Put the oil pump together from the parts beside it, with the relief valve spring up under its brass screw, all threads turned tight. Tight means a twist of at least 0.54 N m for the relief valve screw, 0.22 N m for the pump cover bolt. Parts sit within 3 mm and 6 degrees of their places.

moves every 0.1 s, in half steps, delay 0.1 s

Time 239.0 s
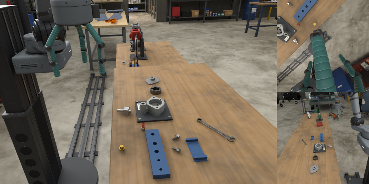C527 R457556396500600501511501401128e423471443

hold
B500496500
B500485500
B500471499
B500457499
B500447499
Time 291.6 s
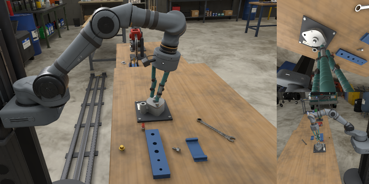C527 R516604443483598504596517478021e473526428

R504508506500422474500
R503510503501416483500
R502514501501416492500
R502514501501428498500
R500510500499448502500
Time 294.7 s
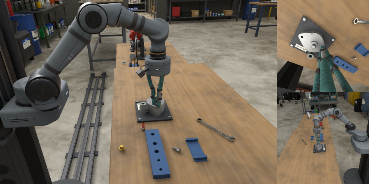C527 R517612444500600500598500479012e462523427

R500500500502612501500
R500500500502612501500
R500500500500612500500
R500500500500612500500
R500500500500612500500
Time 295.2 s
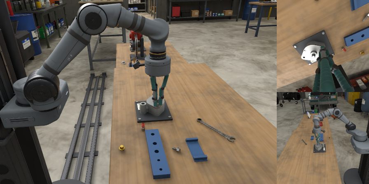C527 R517612444500600500531500405012e462523427

R500500500500612500500e499508497
R500500500503612499500
R500500500503612499500
R500500500500612500500
R500500500500612500500
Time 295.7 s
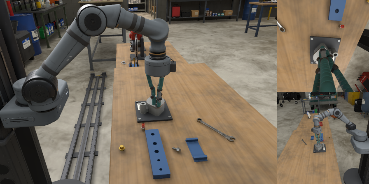C527 R517612444500600500433500426012e462524426

R500500500500610500500
R500500500502610501500
R500500500502612501500e500508496
R500500500500612500500
R500500500500612500500
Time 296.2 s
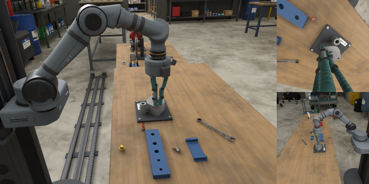C527 R517612444500600500402500520012e462524426

R500500500500612500500
R500500500500610500500
R500500500502598501500
R500500500502578501510
R500500500500542500509
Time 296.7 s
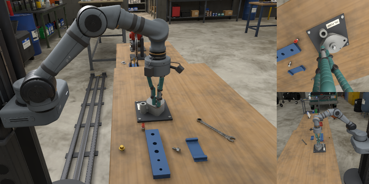C527 R517612444500600500464500593012e462525426

R500500500500504500500
R499500502500464500500
R500500500500434500500
R500500500498410499500e498506499
R500500500498396499500
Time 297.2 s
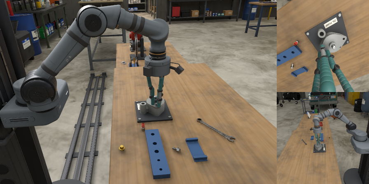C527 R517612444500600500458500591021e462524426

R498500499500390500500
R500500500500388500500
R500500500500388500500
R500500500500388500500
R501500498498388499500
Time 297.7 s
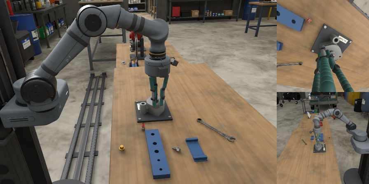C527 R517612444500600500401500512021e462524426

R502500501498388499500
R500500500500388500500
R500500500500388500500e501504498
R500500500500388500500
R498500499498388499500
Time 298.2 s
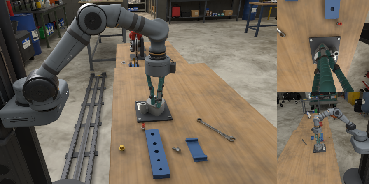C527 R517612444500600500440500420021e462523427

R500500500498388499500
R500500500500388500500
R500500500499388502500
R500500500498390499500
R502500501498388499500
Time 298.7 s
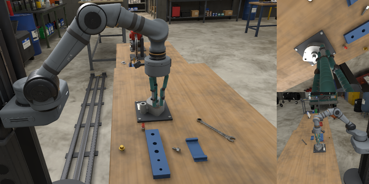C527 R517612444500600500539500408021e462523427

R500498500500388500500e501504498
R500500500499388502500
R500500500498388499500
R500500500498388499500
R500500500500392500500
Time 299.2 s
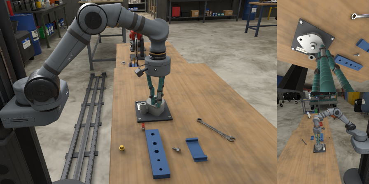C527 R517612444500600500599500487021e462522427

R500500500500402500500
R500500500500420500488
R500500500498452499500
R500500500498480499500
R500500500500494500500
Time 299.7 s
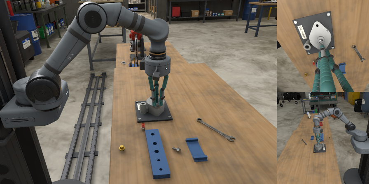C527 R517612444500600500579500561014e462522427

R500500500
R500500500500502500496
hold
R500500500500500500504
hold
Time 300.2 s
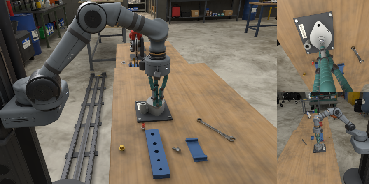C527 R517612444500600500577500563012e462522427

R500500500500506500500
R500500500500536500500e501508498
R500500500500568500500
R500500500502592501500
R500500500502606501500
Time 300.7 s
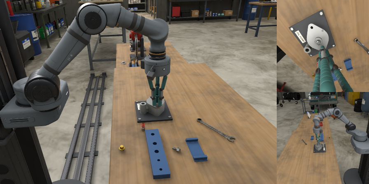C527 R517612444500600500594500533012e462523427

R500500500500612500500
R500500500500612500500
R500500500502612501500
R500500500502612501500e500506496
R500500500502610501500
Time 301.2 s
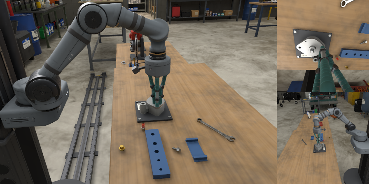C527 R517612444500600500576500435012e462522427

R500500500502610501500
R500500500500612500500
R500500500500612500500
R500500500500612500500
R500500500500612500500e497508497
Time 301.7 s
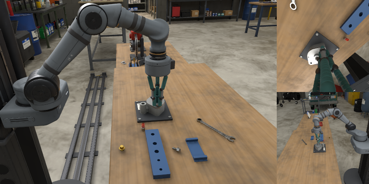C527 R517612444500600500483500401012e462523427

R500500500501612498500
R500500500503612499500
R500500500502612501500
R500500500500612500500
R500500500500612500500
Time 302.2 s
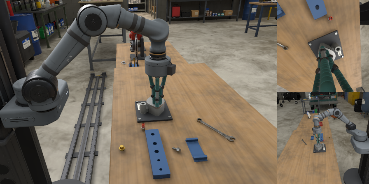C527 R517612444500600500406500465012e462524426

R500500500500612500500
R500500500500612500500e498506499
R500500500500612500500
R500500500502612501500
R500500500502610501500
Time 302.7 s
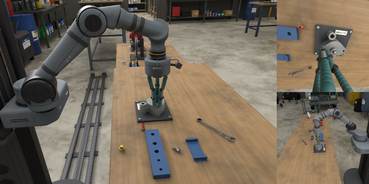C527 R517612444500600500423500564012e462525427

R500500500500600500500
R500500500500584500510
R500500500500548500509
R500500500500508500500
R500500500500466500500e499506497
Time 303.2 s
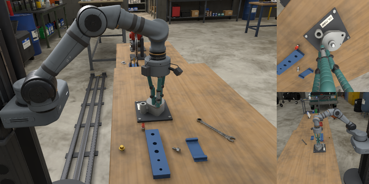C527 R517612444500600500482500598020e462525426

R500500500500432500500
R498500499500408500500
R499500502500396500500
R502500501500390500500
R501500498498388499500
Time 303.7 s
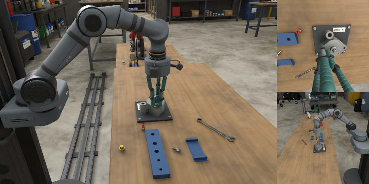C527 R517612445500600500420500560021e462525426

R500500500498388499500
R500500500500388500500
R500500500500388500500e501504498
R500500500500388500500
R498500499498388499500
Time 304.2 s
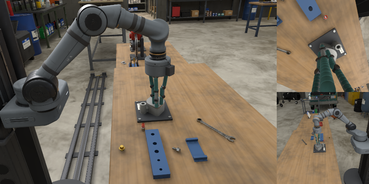C527 R517612444500600500408500461021e462524427

R500500500498388499500
R500500500500388500500
R500500500500390500500
R500500500500390500500
R500500500500388500500
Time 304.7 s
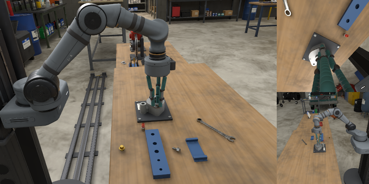C527 R516612444500600500487500401021e462523427

R502500501498388499500
R500500500498388499500e500504500
R500500500497388501500
R500500500500388500500
R500500500500388500500
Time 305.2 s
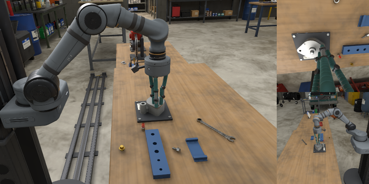C527 R517612444500600500580500439021e462523427

R500500500500388500500
R500500500498388499500
R500500500498390499500
R500500500498402499500
R500500500500420500488
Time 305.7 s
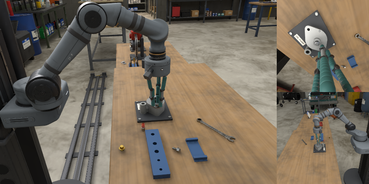C527 R517612444500600500593500537021e462522427

R500500500499452502500e501508498
R500500500500480500500
hold
hold
R500500500499536502495
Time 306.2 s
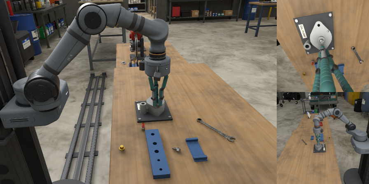C527 R517612444500600500577499564012e462523427

R500500500499572502504
R500500500500596500500
R500500500500606500500
R500500500500610500500
R500500500502612501500
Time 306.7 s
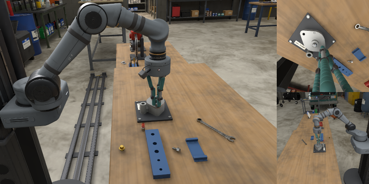C527 R517612444500600500600500493012e462522427

R500500500503612499500e498504495
R500500500500612500500
R500500500500612500500
R500500500502612501500
R500500500503612499500
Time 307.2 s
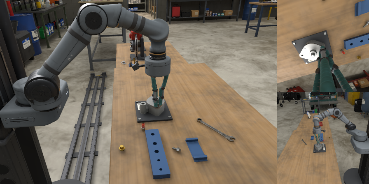C527 R517612444500600500544500410012e462523427

R500500500500612500500e499508497
R500500500500612500500
R500500500500612500500
R500500500503612499500
R500500500502612501500
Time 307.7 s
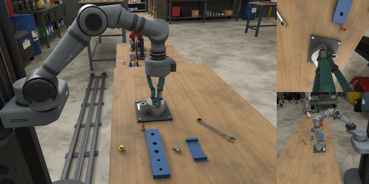C527 R517613444500600500444500417012e462524427

R500500500500610500500
R500500500500612500500
R500500500500612500500
R500500500500612500500e499510497
R500500500500612500500
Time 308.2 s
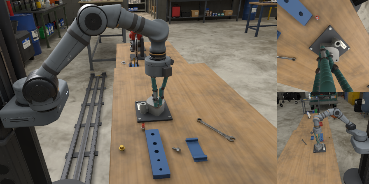C527 R517613444500600500400500507012e462524427

R500500500500612500500
R500500500502612501500
R500500500502610501500
R500500500500600500500
R500500500500584500510
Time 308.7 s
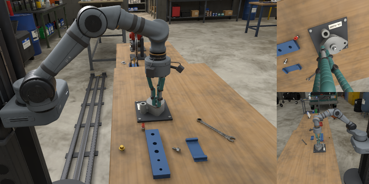C527 R517613444500600500454500589012e462525426

R500500500500548500509
R500502500500508500500
R500502500500466500500
R500500500500432500500
R500500500498408499500
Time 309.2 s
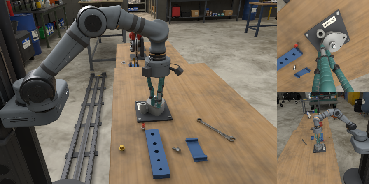C527 R517613444500600500465500594021e462525426

R500500500498396499500e499500502
R500500500500390500500
R500500500500388500500
R500500500500388500500
R500498500498388499500
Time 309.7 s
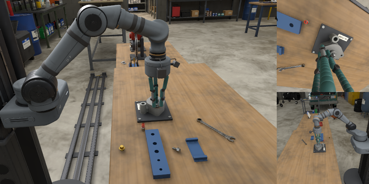C527 R517613444500600500403500523021e462524426

R500500500498388499500
R500500500500388500500e501504498
R500500500500388500500
R499500497500388500500
R500500500500388500500
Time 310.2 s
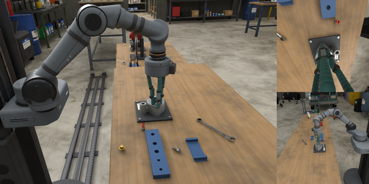C527 R517613444500600500432500427021e462524427

R502500501498388499500
R500500500498388499500
R500500500500388500500
R500500500500390500500e501504498
R500500500498390499500
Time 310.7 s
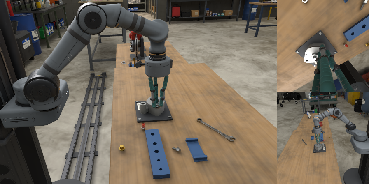C527 R517613444500600500529500404021e462523427

R498500499498388499500
R499500502499388502500
R502500501499388502500
R502500501498388499500
R500500500498388499500
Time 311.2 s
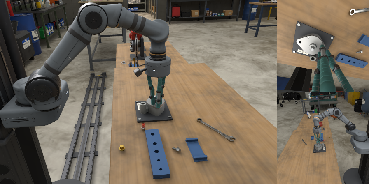C527 R517613444500600500597500477021e463523427

R498500499500390500500
R500502500500402500500e500508496
R500500500500420500488
R498500499500452500500
R500500500500480500500
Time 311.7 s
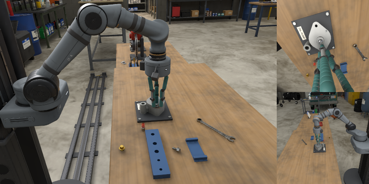C527 R517613444500600500580500560020e462523427

hold
hold
hold
R500498500500500500496
hold
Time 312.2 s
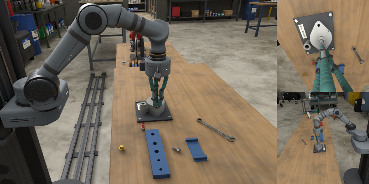C527 R517613444500600500577500563012e462523427

hold
hold
R500498500500500500504
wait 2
R500496500500536500500
R500498500500572500500
R500498500500594500500
R500498500500606500500
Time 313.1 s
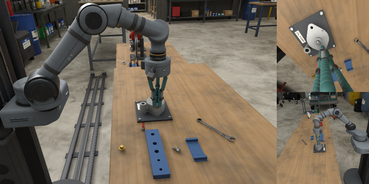C527 R517613444500600500594500533012e462523427

R500498500500612500500
R500498500500612500500
R500498500502612501500
R500498500502612501500e498506495
R500498500500612500500
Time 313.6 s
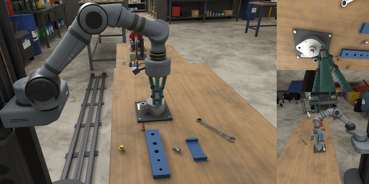C527 R517613444499600500569500428012e463523427

R500498500501612498500
R500498500501612498500
R500498500500612500500
R500498500502612501500
R500498500502612501500e500506496
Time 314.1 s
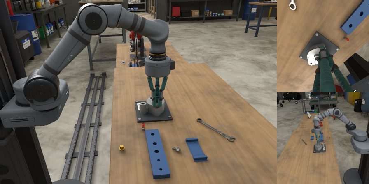C527 R517613444500600500482500402012e462523427

R500498500500610500500
R500498500500610500500
R500498500501612498500
R500498500501612498500
R500498500500612500500
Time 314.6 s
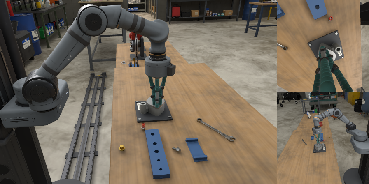C527 R517613444500600500406500465012e462524427

R500498500502612501500e500510496
R500498500500612500500
R500498500500612500500
R500498500500612500500
R500498500500610500500
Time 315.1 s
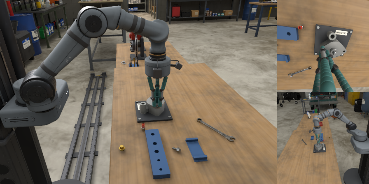C527 R517613444500600500423500564012e462525426

R500498500500600500500
R500498500500584500510
R500496500500548500509
R500498500500508500500
R500500500500466500500
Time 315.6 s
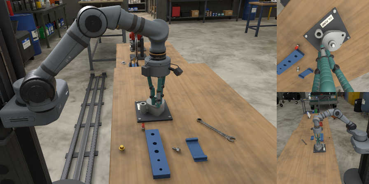C527 R517613444500600500482500598021e462525426

R497500501500434500500
R497500501500410500500
R500500500500394500500
R501500498500388500500e501504498
R501500498500388500500
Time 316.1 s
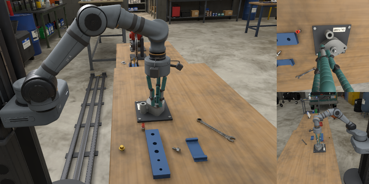C527 R517613444500600500420500560021e462524427

R500500500498388499500
R500500500498388499500
R500500500500388500500
R500500500500388500500
R500500500500388500500
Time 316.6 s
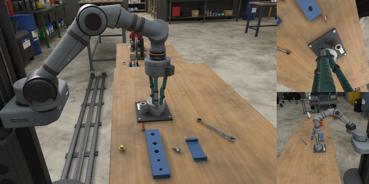C527 R517613444500600500408500461021e462524427

R500500500498390499500
R500500500498390499500
R500500500500388500500e503502499
R500500500499388502500
R500500500500388500500
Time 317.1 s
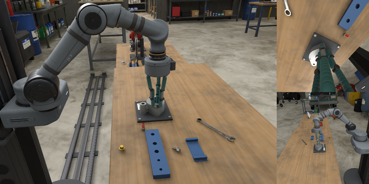C527 R517613444500600500487500401021e462523427

R500500500500388500500
R500500500498388499500
R500500500498388499500e500504500
R500500500500388500500
R500500500500388500500
